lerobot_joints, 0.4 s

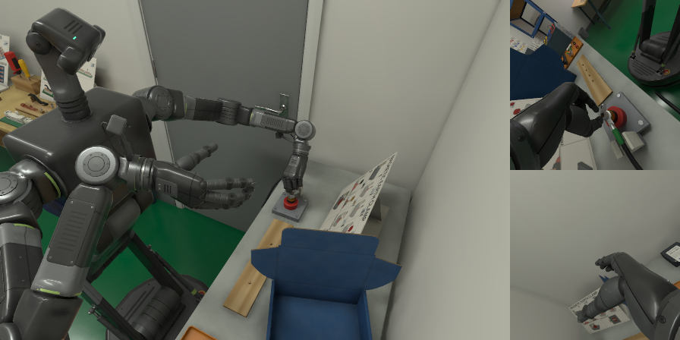R joints 79 36 -47 135 -141 82 -33, 424 -16 565, 40 90 -13, 90 -42 -14, 96, tips 15 -12 123, 21 106 124, 4 106 125, -13 107 122, -28 104 102. L joints 24 59 -20 75 100 -87 -105, 407 431 106, 18 -2 -98, 12 99 0, 2, tips 16 -35 123, 16 -60 124, 6 -43 69, -10 -40 61, -21 -40 55. Torso joints 386. Base. Camera 678 -413 962, -34 67 -66, 89 45 0
{"right_j1.pos": 78.8, "right_j2.pos": 36.1, "right_j3.pos": -47.2, "right_j4.pos": 135.5, "right_j5.pos": -141.0, "right_j6.pos": 81.8, "right_j7.pos": -32.6, "right_grip.pos": 100, "right_thumb_x.pos": 14.9, "right_thumb_y.pos": -12.1, "right_thumb_z.pos": 123.1, "right_index_x.pos": 21.1, "right_index_y.pos": 105.6, "right_index_z.pos": 124.2, "right_middle_x.pos": 3.9, "right_middle_y.pos": 106.3, "right_middle_z.pos": 125.3, "right_ring_x.pos": -12.5, "right_ring_y.pos": 106.7, "right_ring_z.pos": 121.6, "right_little_x.pos": -28.1, "right_little_y.pos": 104.3, "right_little_z.pos": 102.2, "left_j1.pos": 23.6, "left_j2.pos": 59.5, "left_j3.pos": -20.0, "left_j4.pos": 74.9, "left_j5.pos": 99.8, "left_j6.pos": -86.9, "left_j7.pos": -105.1, "left_grip.pos": 2, "left_thumb_x.pos": 15.6, "left_thumb_y.pos": -34.6, "left_thumb_z.pos": 123.1, "left_index_x.pos": 15.9, "left_index_y.pos": -59.7, "left_index_z.pos": 124.2, "left_middle_x.pos": 6.3, "left_middle_y.pos": -43.2, "left_middle_z.pos": 68.7, "left_ring_x.pos": -9.6, "left_ring_y.pos": -39.9, "left_ring_z.pos": 60.9, "left_little_x.pos": -21.2, "left_little_y.pos": -39.8, "left_little_z.pos": 55.3, "t1.pos": 386.2, "forward.pos": 0.0, "left.pos": 0.0, "turn_left.pos": 0.0}

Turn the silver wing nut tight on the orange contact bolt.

{"right_j1.pos": 78.8, "right_j2.pos": 36.0, "right_j3.pos": -47.2, "right_j4.pos": 135.4, "right_j5.pos": -141.0, "right_j6.pos": 81.7, "right_j7.pos": -32.7, "right_grip.pos": 100, "right_thumb_x.pos": 14.9, "right_thumb_y.pos": -12.0, "right_thumb_z.pos": 123.1, "right_index_x.pos": 21.1, "right_index_y.pos": 105.6, "right_index_z.pos": 124.3, "right_middle_x.pos": 3.9, "right_middle_y.pos": 106.3, "right_middle_z.pos": 125.3, "right_ring_x.pos": -12.6, "right_ring_y.pos": 106.7, "right_ring_z.pos": 121.6, "right_little_x.pos": -28.2, "right_little_y.pos": 104.3, "right_little_z.pos": 102.2, "left_j1.pos": 1.0, "left_j2.pos": 70.4, "left_j3.pos": -9.6, "left_j4.pos": 95.8, "left_j5.pos": 92.2, "left_j6.pos": -52.7, "left_j7.pos": -47.9, "left_grip.pos": 14, "left_thumb_x.pos": 15.2, "left_thumb_y.pos": -27.4, "left_thumb_z.pos": 124.8, "left_index_x.pos": 15.0, "left_index_y.pos": -66.1, "left_index_z.pos": 125.9, "left_middle_x.pos": 6.4, "left_middle_y.pos": -43.2, "left_middle_z.pos": 72.7, "left_ring_x.pos": -9.6, "left_ring_y.pos": -40.7, "left_ring_z.pos": 66.3, "left_little_x.pos": -21.2, "left_little_y.pos": -39.9, "left_little_z.pos": 59.1, "t1.pos": 386.2, "forward.pos": 0.0, "left.pos": 0.0, "turn_left.pos": 0.0}
